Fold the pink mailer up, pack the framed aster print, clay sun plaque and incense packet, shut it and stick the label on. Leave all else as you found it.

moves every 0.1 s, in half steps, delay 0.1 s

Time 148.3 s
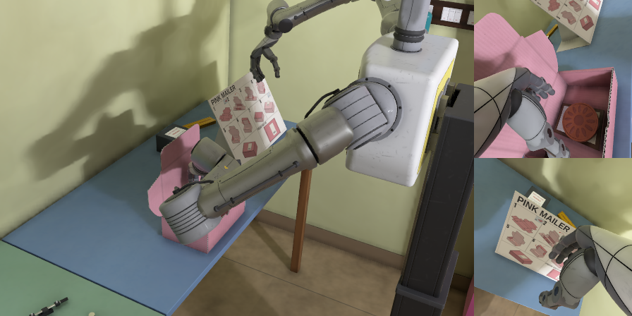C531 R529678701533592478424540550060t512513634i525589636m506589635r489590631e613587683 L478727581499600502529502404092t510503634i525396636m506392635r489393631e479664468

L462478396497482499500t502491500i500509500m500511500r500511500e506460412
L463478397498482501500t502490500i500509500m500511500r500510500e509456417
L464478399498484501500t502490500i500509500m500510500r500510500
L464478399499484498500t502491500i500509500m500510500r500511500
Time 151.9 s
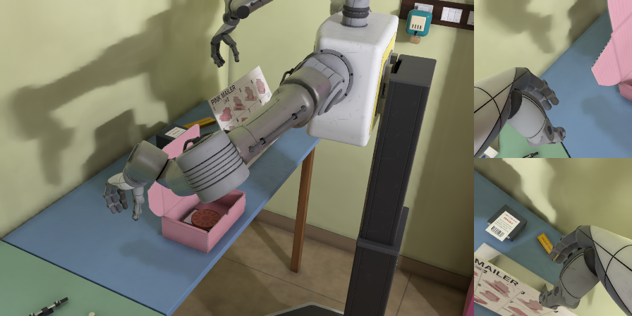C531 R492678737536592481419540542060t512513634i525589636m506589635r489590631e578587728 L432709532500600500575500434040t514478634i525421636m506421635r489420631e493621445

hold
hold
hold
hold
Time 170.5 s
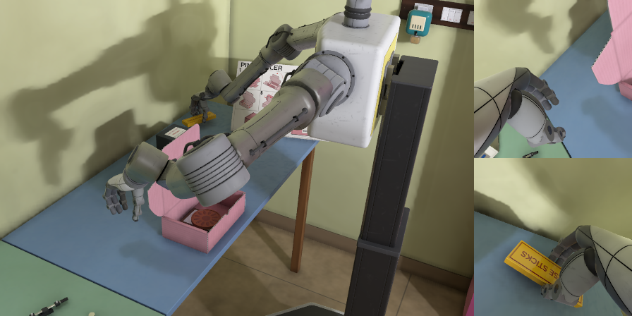C531 R462751762498600502434497575039t514523634i524578635m506578635r488578631e547648715 L432709532500600500575500434040t514478634i525421636m506421635r489420631e492621445

R504440498t500513498i499493499e505450522
R504442498t500516497i499491498
R504444498t501522495i499489498m500495499r500497499
R502464499t501524494i499488497m500494498
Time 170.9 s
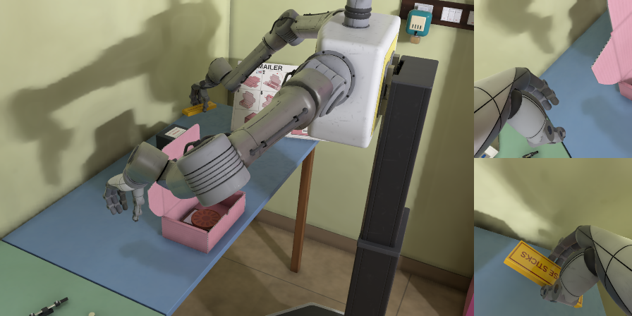C531 R463738762498600502434498575040t514522634i524578635m506578635r488578631e551637721 L432709531500600500575500434040t514478634i525421636m506421635r489420631e492621445

Rt501525494i499486497m500493498
Rt501524494
Rt501524494
Rt501524494m500493499
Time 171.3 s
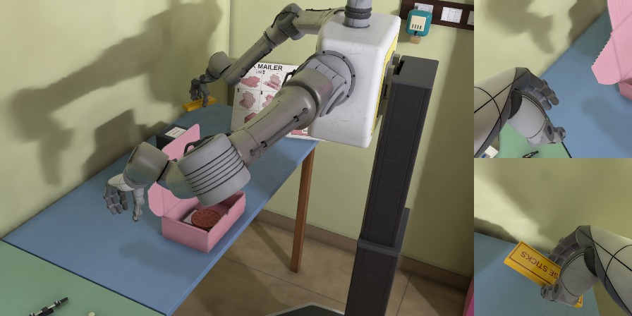C531 R463734762499600501434498575039t514523634i525578635m507578635r488578631e551633722 L433709531500600500575500434040t514478634i525421636m506421635r489420631e492621445

Rt501524494 B495505498
Rt501524494i499487497 B485513495
Rt501523494 B474523492
Rt501522495 B466531490
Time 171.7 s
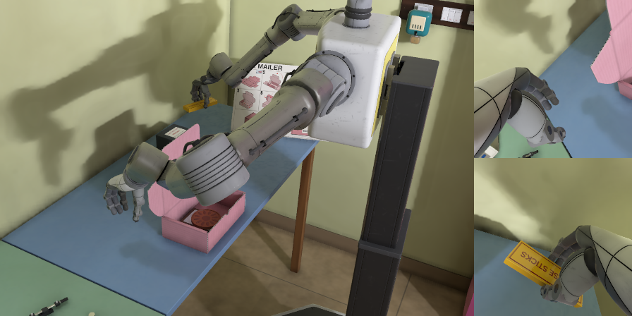C531 R465735761499600501434499575039t514523634i525578635m507578635r488578631e554633719 L433709531500600499575499433040t514478634i525421636m506421635r489420631e493621442

Rt501522495i499488498 B460536487
Rt501522495m500494498 B456539486
Rt500521495 B456541486
Rt500520495 B458539486
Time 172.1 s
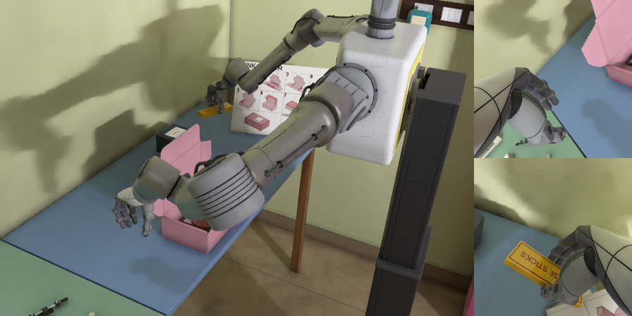C531 R483733743499600502437498578039t514523634i525578636m507578635r488578631e570633700 L443709514500600500572500431040t514478634i525421636m506421635r489420631e499621425

Rt500520496i499489498 B462534488
Rt500519496 B469528490
Rt500519496m499495499 B478520493
Rt500519496i500490498r501498500 B488510496
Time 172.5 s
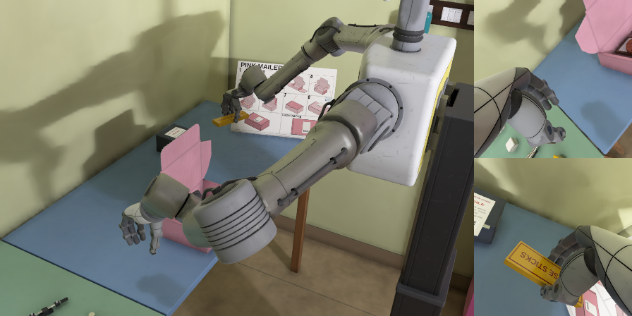C531 R497733728499600502440498580039t514522634i524578636m507578635r488578631e583633680 L449709500500600500570500429040t514478634i525421636m506421635r489420631e502622409

Rt500519496
Rt500518496m500495499
Rt500518496
Rt500518496i499491498
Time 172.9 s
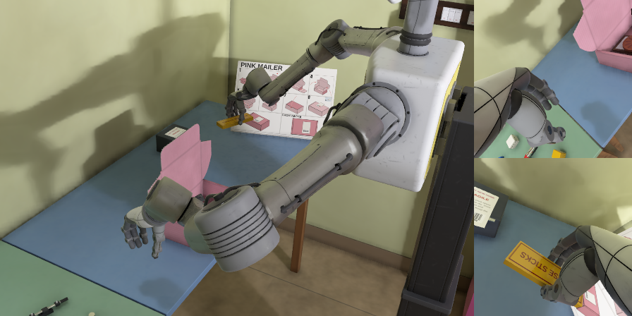C531 R501734725499600501441498580039t514522634i525578636m506578635r489578631e585634676 L451709498500600500569500428040t514478634i525421636m506421635r489420631e503622406

Rt500517497
R506492494t500517497
Rt500517497
Rt500518496
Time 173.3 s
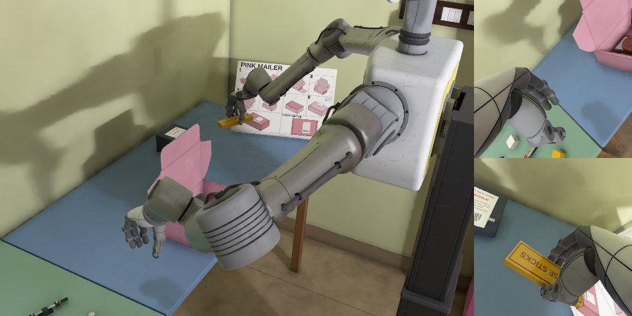C531 R501733724499600502440498580040t514522634i525578636m507578635r489578631e586633677 L451709497500600500569500428040t514478634i525421636m506421635r489420631e503621406

Rt500518496
Rt500517496
R505496468500498500500t500517497
R508494424500492500500t500517497
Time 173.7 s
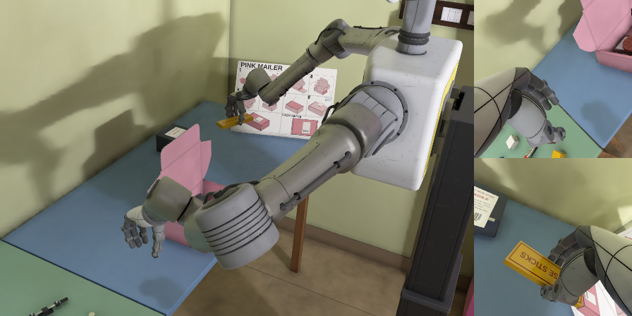C531 R501734725499600501440498580040t514522634i525578636m507578635r489578631e586633677 L451709497500600500569500428040t514478634i525421636m506421635r489420631e503621406

R508492397500490500500t500518496
R508494390500490500500t500518496e519492507
R507496389500488500500t500517496e512494504
R505496390497488499500t500517497e508498502
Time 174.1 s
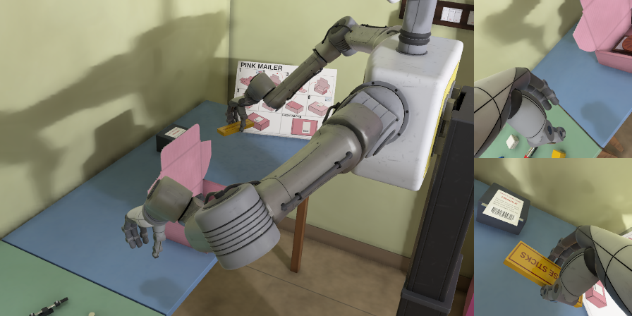C531 R502733705499600502436497577040t514522634i525578636m507578635r489578631e593631679 L451709497500600500569500428040t514478634i525421636m506421635r489420631e503621406

R507498389497488499500t500517497e497502499
R507496389497488499500t500518496r499497499e494502499
R507494389499488498500t500518496e491508497
R508494390499488498500t500517496e484512494
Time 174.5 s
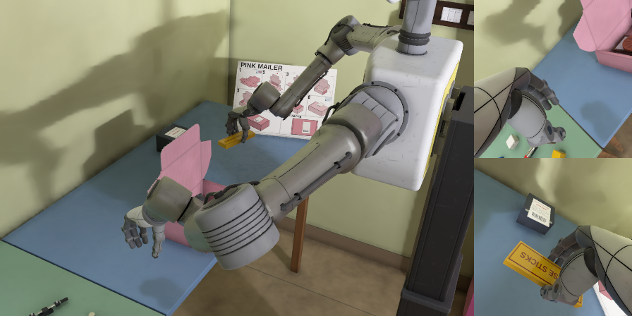C531 R503732681498600502429497571040t514522634i525578636m507578635r489578631e594631679 L451709497500600500569500428040t514478634i525421636m506421635r489420631e503622406

R505496390498488501500t500517497r500498500e480516491
R502496389498490501500t500517497e474520489
R497496392499490498500t500518496e461520484
R485498393499488498500t500518496e448522479
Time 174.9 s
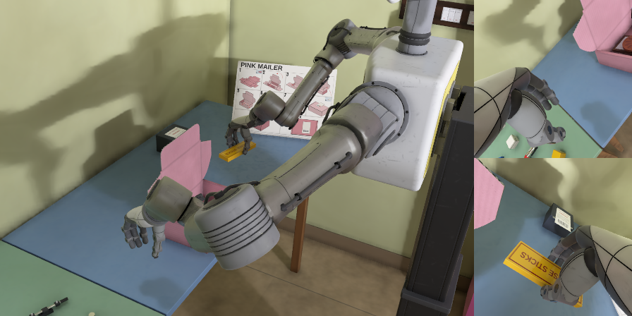C531 R504731657497600502424497565040t514522634i525578636m506578635r488578631e591634678 L451709497500600500569500428040t514478634i525421636m506421635r489420631e503621406

R473500396499488498500t500517496e440522474
R465498399499488498500t500517497e433526467
R463498398500488500500t500517497e433528462
R463498398498490501500t500518496e432528458
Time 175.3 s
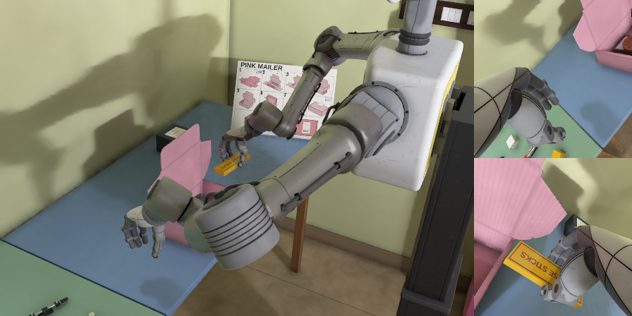C531 R499731634499600501418498558040t514522634i525578636m506578635r489578631e579639672 L451709497500600500569500428040t514478634i525421636m506421635r489420631e503621406

R463498398498490501500t500518496e432524454
R464498400500488500500t500517496e431522449
R464498400500488500500t500517497e433522444
R462498401500488500500t500517497e435522440
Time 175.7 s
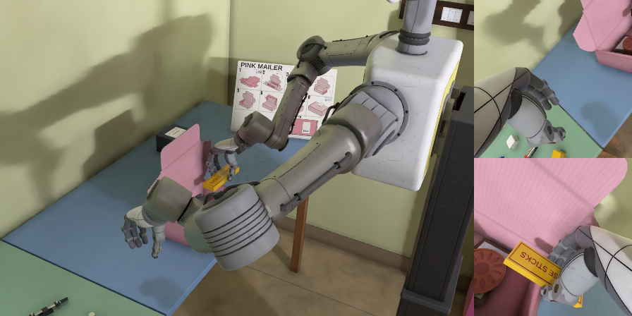C531 R490731612498600501414498551040t514522634i525578636m506578635r489578631e564645662 L451709497500600500569500428040t514478634i525421636m506421635r489420631e503621406

R465512406500490500500t500518496r500497499e443528437
R471536419498492501500t500518496e453538435
R480556444499494503500t500517496e472544446
R494570476t500517497r500498500e494548461
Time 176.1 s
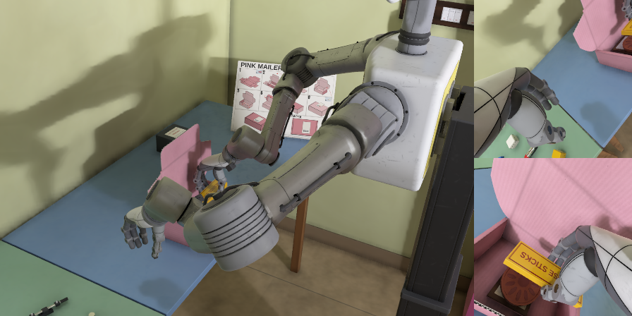C531 R482735591499600501410499544040t514522634i525578636m506578635r489578631e552651649 L451709497500600500569500428040t514478634i525421636m506421635r489420631e503621406

R502564496t500517497
R505546504t500518496
R503530505t500518496
R503524501t500516497m500496499
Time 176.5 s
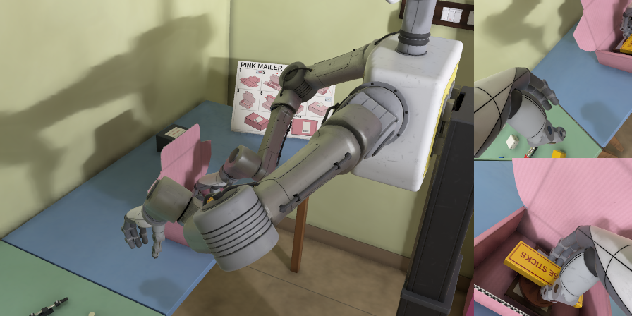C531 R481747588498600501410498543040t514522634i525578636m506578635r489578631e552660642 L451709497500600500569500428040t514478634i525421636m506421635r489420631e503621406

R503516501t500508499i499496499m500498499r500499500
R503506501500500500500t500499500i500501500m500499500r500501500
R502498503m500501500
Rr500501500
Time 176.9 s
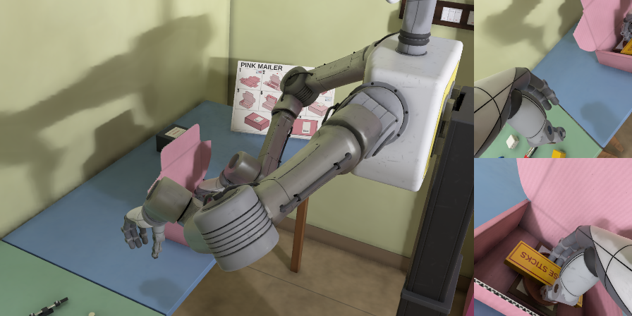C531 R481752588498600501410498543041t514521634i525579636m507579635r489579632e553662641 L451709497500600500569500428040t514478634i525421636m506421635r489420631e503621406

Rt500500499i500501500m500501500r500501500
Rt500499500i500502500m500502500r500502500
Rt499495500i500506500m500505500r500506500
Rt499494500i500507500m500507500r500507500
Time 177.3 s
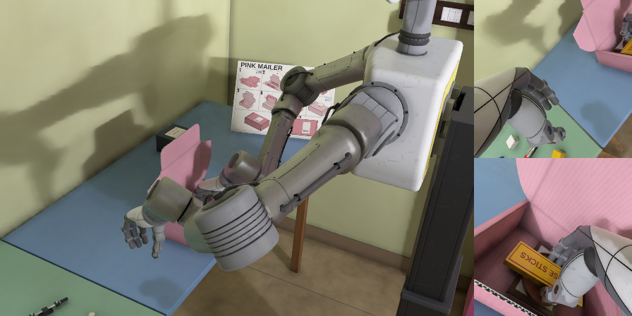C531 R481752588498600501410498543045t513519634i525580636m507580635r488580632e553662641 L451709497500600500569500428040t514478634i525421636m506421635r489420631e503622406

Rt499496500m500505500
Rt500499500
hold
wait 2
R503454501e490470514 L497496525502496499500
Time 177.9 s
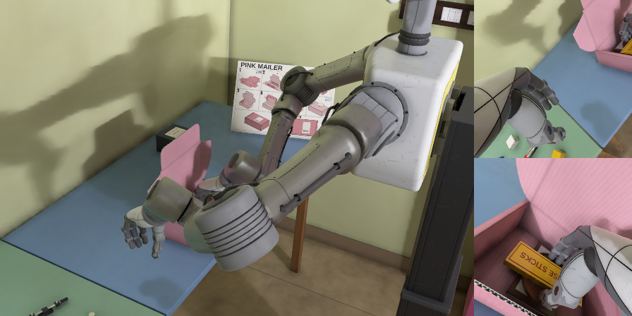C531 R481752588498600501410498543056t513515634i525587636m507587636r488587632e553662641 L451709497500600500569500428040t514478634i525421636m506421635r489420631e503622406

R504408502498500501500t500503500i500498500m500498500r500498500e487444532 L492494550502492496500
R508396516497500499500t501506500i500495500m500495500r500495500e498436544 L489494560502490496500
R517406537497500499500i500495500m500495500r500495500e510434553 L490494561502490496500
R526424562496500500500t501504500i500495500m500495500r500495500e531438563 L491492560503490498500
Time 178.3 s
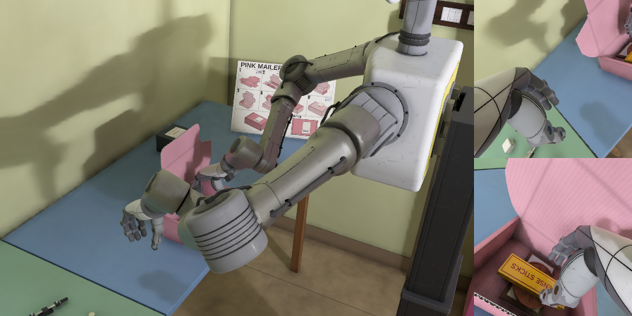C531 R481737590498600500410498543051t513517634i525585636m507585636r488585632e552653648 L449709505502600502573499431040t514478634i525421636m506421635r489420631e499627410

R536444581494500499500t500503500m500499500r500496500e553448571 L490492559503490498500
R539454594494502499500t501515497i499491498m500495498e564452570 L490492559503490498500
R540458595494502499500t500501500i500498500m500498500e568448565 L490492559502490496500
R539460594494500499500t500506499i500496499m500497499e572446560 L490494559501492497500
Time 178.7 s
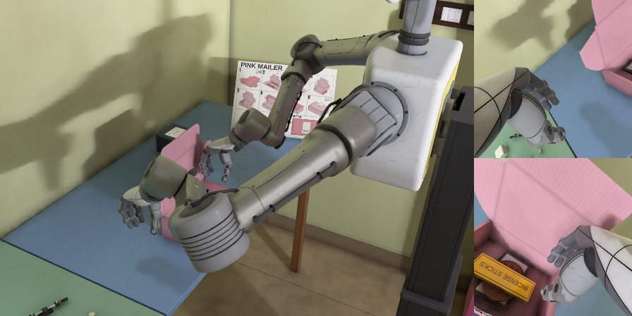C531 R488724606497600497410499544038t514525634i525578635m507580635r489579632e563641663 L446708518505600504578499437040t514478634i525421636m506421635r489420631e492634419

R539460594494500499500t499494501i501503501m500501501e575446554 L489494557503490498500
R539460594496502500500e575446547 L489494557503490498500
R539460594496502500500e579444542 L490492559503490498500
R539462594494502499500i500501500e577444534 L490494559502490496500
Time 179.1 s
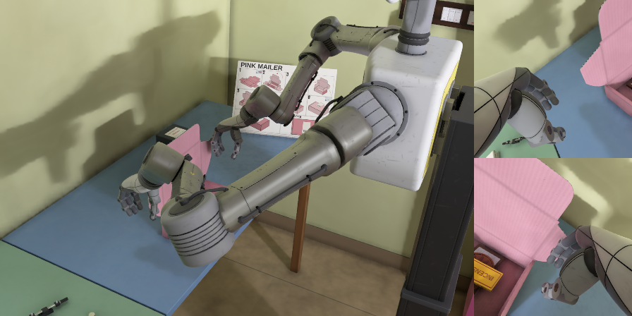C531 R495715626497600493410501545037t514525634i525578635m507579635r489579632e580629675 L443707531508599507582498443040t514478634i525421636m506421635r489420631e486641429

R533462591493502500500e568448525 L488494558502490496500
R498466570493502500500e535454513 L490494559503492498500
R458470546493502500500 L489494557503492498500
R424482511493502500500 L485494555503490498500
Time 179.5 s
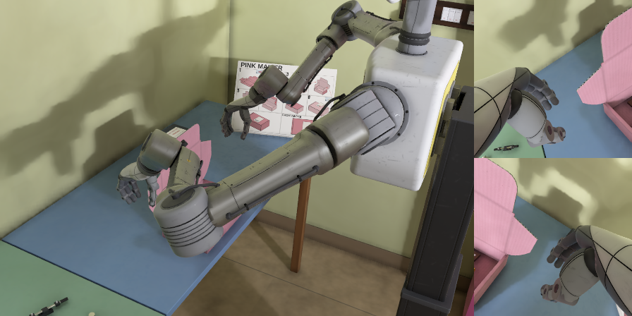C531 R501708643497599489411503545040t514523634i525579635m507579635r488579632e593618681 L441706543510599509585496448040t514478634i525421636m506421635r489420631e481646440

R411492484496500500500 L488494551503490498500
R442498480498500501500 L493498530502494499500
R482496490
L506494498
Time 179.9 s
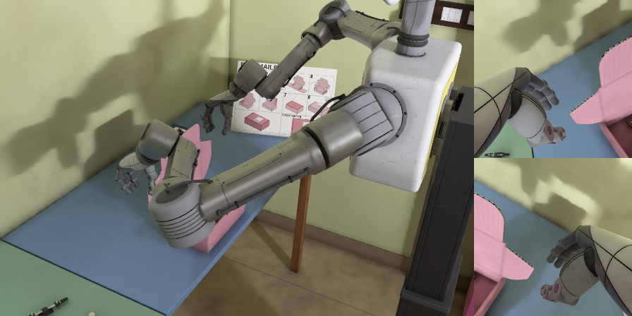C531 R484706645498599484411506546040t514523634i525579635m507579635r488579632e583617678 L437706555512599511589495454040t514478634i525421636m506421635r489420631e478649450

hold
hold
hold
R496502498 L497502499
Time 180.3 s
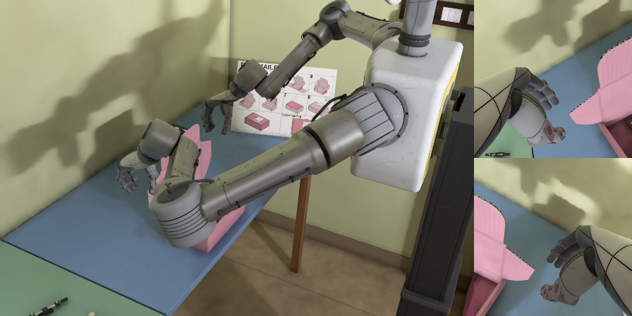C531 R485705645497599484411505546040t514523634i525579635m507579635r488579632e583618678 L438705555511599512589495454040t514478634i525421636m506421635r489420631e478649450

L497500499
hold
hold
R503498498
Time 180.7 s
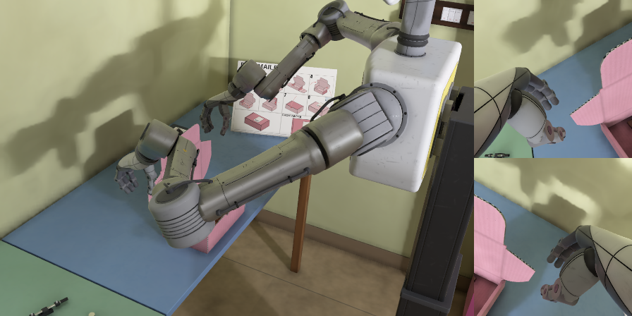C531 R484706644497599484411505546040t514523634i525579635m507579635r488579632e582618678 L437706555511599512589495454040t514478634i525421636m506421635r489420631e478649450

hold
R498502494t500501500i500499500m500499500 L504502502t500499500i500501500m500501500r500501500
R493510485r500499500 L509510513500498500500
R488516477 L514516522t500499500r500501500
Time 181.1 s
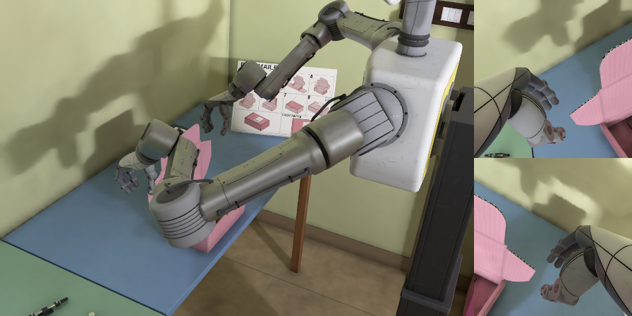C531 R484706644497599484411505546040t514523634i525579635m507579635r488579632e582618677 L437705555511599512589495454040t514478634i525421636m506421635r489420631e478650450

R486516475 L516518525500498500500t500499500r500501500
R486516475t500502500i500497500m500497500r500497500 L516518525500496500500t500497500i500503500m500503500r500503500
R488518474t501504500i500495500m500495500r500494500 L516518525t501495500i500505500m500505500r500505500
R488518474i500495500m500495500 L515518524t501495500i500506500m500505500r500505500
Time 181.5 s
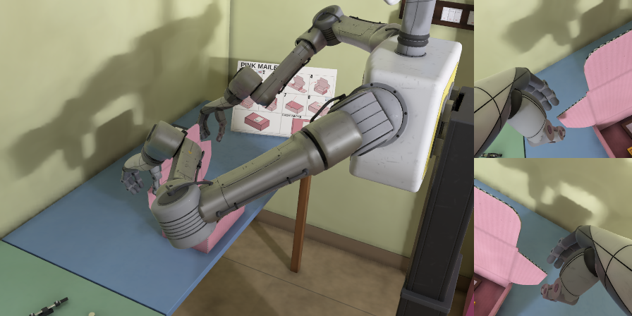C531 R481710639497599484411505546037t514524634i525577635m507577635r489577632e577623675 L440710561511599512590495456037t514476634i525423636m506423635r489422631e478654456

R488518474t501504500i500495500m500495500r500496500 L515518524t501495500i500505500m500505500r500505500
R490516478 L513516520t500498500i500502500m500501500
R497508488t500499500i500499500m500499500 L508508509t500493498i500504499m500502499
Rt500504499i499497499m500498499 Lt500499500i500501500m500501500
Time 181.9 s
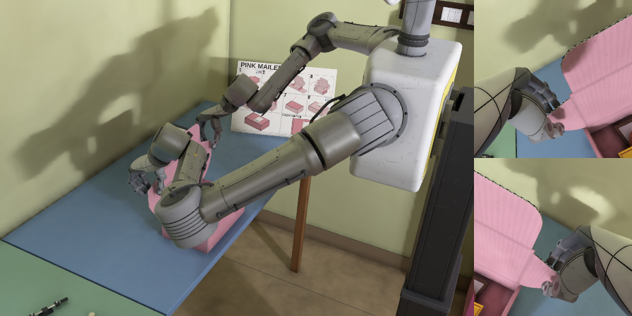C531 R478714634497599484411505546026t515529634i525571636m507571635r489572632e573627673 L443714566511599512590495457025t515470634i525429636m506429635r489428631e479658460

Rt500501500i499500500m500499500 Lt500497500i500502500
R503498498500498500500t500503500i500497500m500497500r500497500 Lt499503501i500499501m500499501
R502498499t500502501i500496501m500496501r500494500 Lt500499500i500503500m500503500r500504500
Rt500503501m500495500 Lt501496500i500506500m500505500r500505500
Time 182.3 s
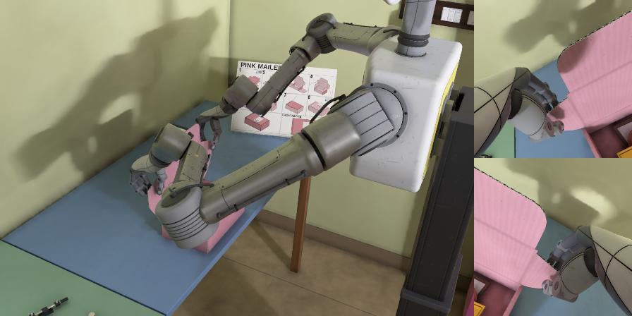C531 R478714633497599484411505545022t515530634i524569635m507569635r489571632e573628673 L443714566511599512590495456021t516468634i525431636m506429635r489429631e479659461

Rt501504500i500494500m500495500r500494500 Li500506500m500505500r500505500
Rt501505500i500493500m500494500r500494500 Lt501496500i500506500m500505500r500505500
Rt501505500i500493500m500495500r500494500 Lt501497501i500506500m500505500r500505500
Rt501504500i500493499m500494499r500494500 Lt501497501i500506500m500505500r500505500
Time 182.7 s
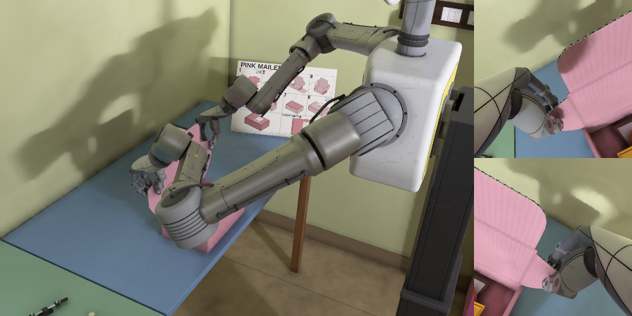C531 R478714633497599484411505545011t516535634i525562636m507563636r489563632e573628673 L443714566511599512590495456012t516464634i525437636m506435636r489435631e479659461

Rt501505500i500495499m500494500r500495500 Lt501496500i500506500m500505500r500505500
Rt501505500 Lt501494500m500505500r500505500
Rt500501500i500499500m499500500r500498499 Lt501494500i500503499m500505500r500505500
Rt500506498i499496499m500499499r500495499 Lt501495498i499504498m500500499r500506500
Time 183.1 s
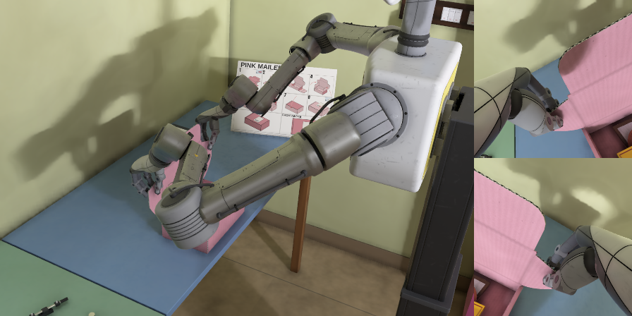C531 R478714634497599484411505545001t517539635i525556636m507556636r489556632e573628673 L443714566511599512590495456002t517460635i525444636m506442636r489442631e479659461

Rt501511496i499493497m500498498 Lt501489495i498507497m500501498r500502499
Rt501514495i498492497m500496498r500498499 Lt502484494i498509497m500502498r500503499
Rt501514495r500498499 Lt501484494r500503499
Rt501515495i498491497m500496498 Lt501485495r500502499
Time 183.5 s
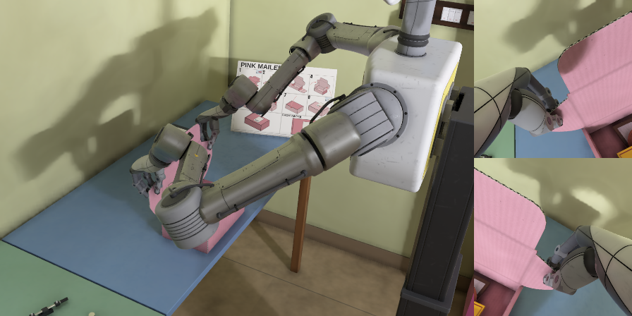C531 R478714634497599484411505545000t517540634i525555635m506556635r488554632e573628673 L443714566511599512590495456000t517459634i525445636m506443634r489444632e479659461

Rt501514495 Lt501485495i498509496r500503499
R505498497500506500500t501514495 L504498500501494502500t501485495
R510498493499520503500t501514495e495508496 L511498495501482502500t501485495
R517498489499530503500t501514495 L517498494500472500500t501485495i498508497
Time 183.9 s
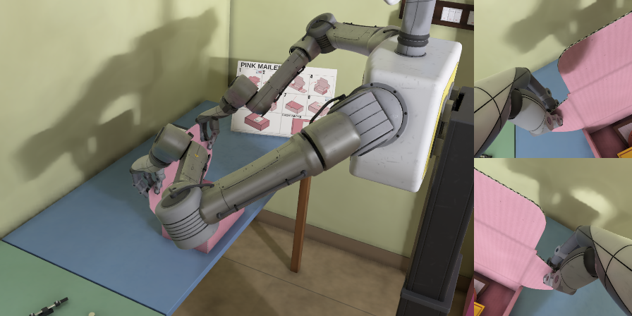C531 R478714633497599484412505547000t517541634i525555636m507555635r488554632e573628673 L443714566510599512591496458000t517459634i525445636m506443634r489444632e479659461

R518498488500534500500t501515495 L520498494500468500500t501485495
R517498486500534500500t501515495i498492497 L520498494501468502500t501485495r500504498e508522519
R516500485500534500500t501515495i498493497 L520498494503468501500t501485495e508520519
R514500484498534501500t501515495 L518498495502466499500t501485495
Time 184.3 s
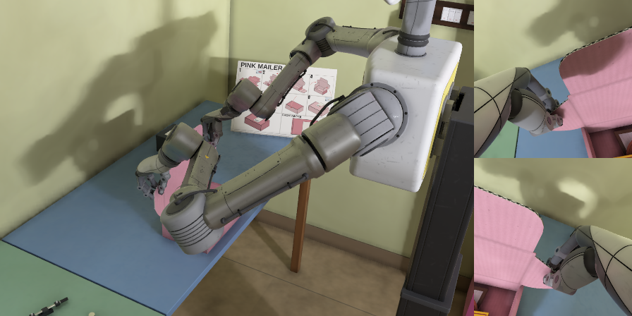C531 R481714632492599485425504566000t517540634i525554635m507556635r488555632e572631672 L446714565507599515598496479000t517459634i525445636m506443634r489444632e482664463

R512500485494534499500t501515495r501496498 L518498498501466494500t501485495
R512500485491534497500t501515495i499493497 L518500502503466491500t501485495
R509500485489534498500t501515495m499497499e481514486 L518500502505466490500t501485495i498507497
R509500485489534498500t501515495r500498499e482510488 L518500502503468491500t501485495r500503498
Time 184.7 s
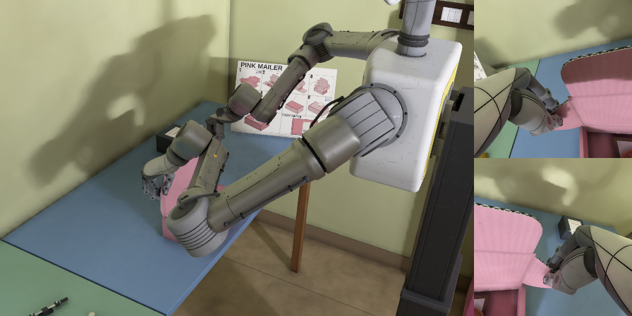C531 R484714630489598484444507583000t517540634i524555635m507555635r489555631e570635669 L449714564506598518600493504000t517459634i525445636m506443634r488444632e484669467

R509500485491534497500t501514495e481512486 L518500502503468491500t501485495i498508497
R507500486491532497500t501514495e480514484 L518500502505466490500t501486495i499509497
R506500484487532499500t500514495e487516487 L516500502505466490500t500486495m500502499r500501499
R506500484486532500500t500514495e491516489 L517500504507468488500t500486495i498510496
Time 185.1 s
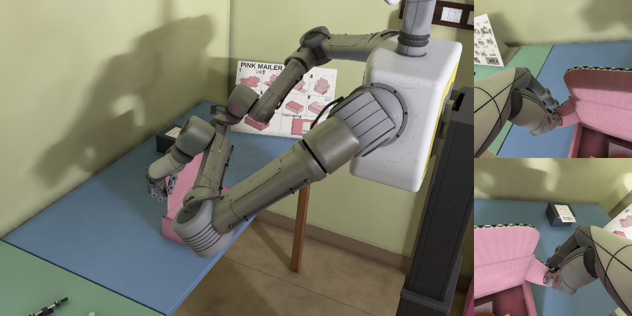C531 R485715627487597480464514592000t517541634i525555636m506556635r489555631e567637667 L452715564508597523596487524000t517459634i524444636m506443634r488444631e487674472

R505500485486532500500t500514495 L515500505508470487500t500486495
R503500486484532501500t500514495i498491496r500499500 L515500505508470487500t500486495i498509496
R503502486482530502500t500514495 L516502506510470486500t500486495i498510496r501501500e512518523
R503502486485530503500t500515495 L516502506511470488500t500486495i498509497e513518520
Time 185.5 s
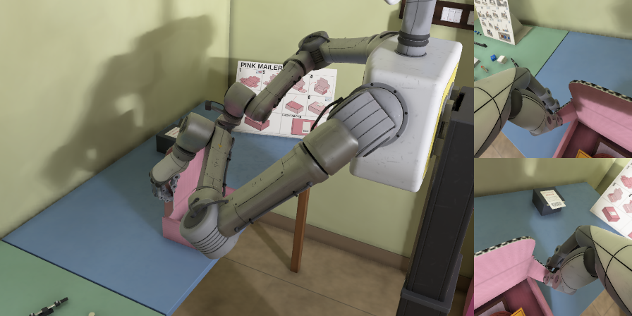C531 R486715624480594473490525596000t517540634i525555636m506556635r489554631e567641666 L455715565510594531584475548000t517459634i525444636m506443634r488444631e490678476

R505500485485530503500t500515495 L516500506511470488500t500486495e517520520
R505502485483530504500t500515495 L516502506513470487500t500486495e521520517
R503502486481530508500t500515495i498491497 L516504506515472490500t500486495i498510496
R505504485482528512500t500515495e523544495 L516504506519472492500t500486495
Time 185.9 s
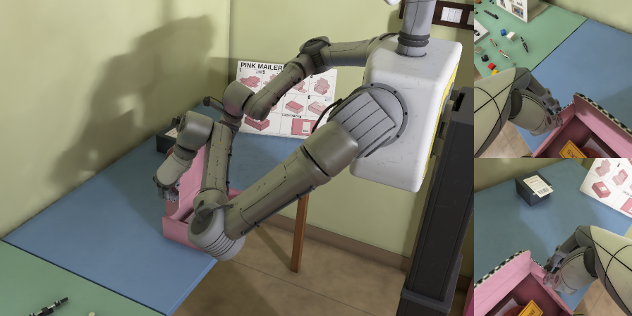C531 R486715622472591468511536593000t517540635i525556635m506556635r489554631e568644665 L457715566509590542569464563000t517459634i525443636m506443634r489444631e494682479

R504504483483528514500t501516495e528560489 L517504508521472491500t500485495
R504504483483528514500t501517494e531566485 L517506508522472493500t500485495
R504506483483526514500t501517494e535572480 L517506508523474495500t501484495
R507510481486520519500t501518494i498492496e545586471 L519510504523480499500t501483495r499500500
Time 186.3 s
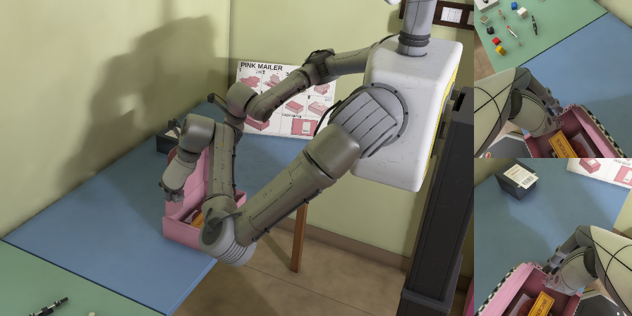C531 R487715619457584466527547584003t516537635i525556636m506557635r489554631e574655663 L459715567502584554552452571003t516462635i526443636m506442634r489444631e500688479

R517516482496510527500t501519494i498492497r499500500e564594466 L527516497524490511500t501482494
R526520478503504534500t502520494i499493497r500501500e576590467 L532522491524498523500t502481494
R529524479507500536500t502521493e581580467 L534524490525502527500t502480494
R527526480508496538500t502521493e581570467 L533528488525504527500t502480494i497509497e575538447
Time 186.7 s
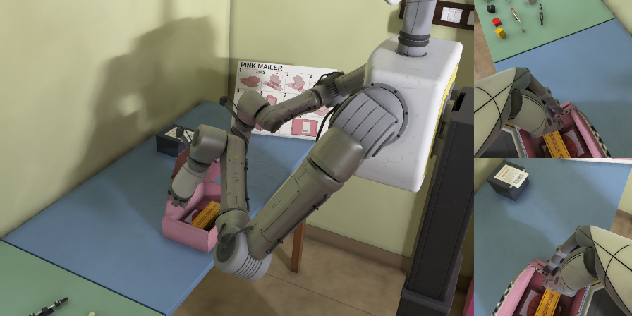C531 R490718617441575470527553580006t516535635i525556636m506558635r488555631e586673657 L463718566490575566550447568006t516464635i526443636m506441635r488444631e509695473

R526528481509494537500t502521493e582560468 L531530489525506527500t502480494r501500500e591544453
R524530482509494537500t502521493m500494498r500501500e581556464 L530532490523508528500t502479493e598540456
R522530483508492535500t502521493e583552458 L525534491521508529500t502479493e598534460
R522532483513492535500t502521493e584550453 L525534491521508529500t503479493r500499500e600528464
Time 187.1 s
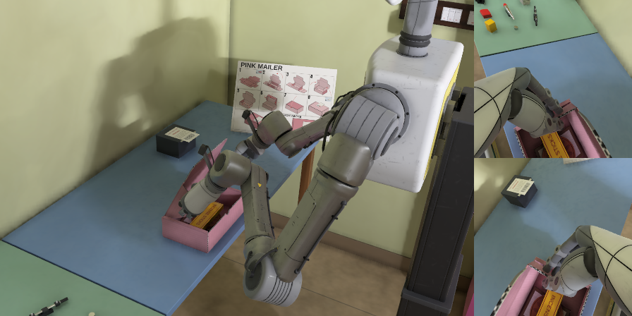C531 R495723614425561475512550586006t516534635i525556635m506559636r489555631e602686650 L469723564477561576563450560007t516465636i525443637m506440635r489443631e526703462

R521532484515492533500t502521494r500498499e583550441 L523536492520508530500t503479493e600524471
R516528485511492528500t502521494e573542443 L521532491515508526500t503479494e584516479
R510516489506492517500t503521494e543522467 L515520497t503479494r500501499e547508488
Rt503521493r500499500e516506492 L508508502507504503500
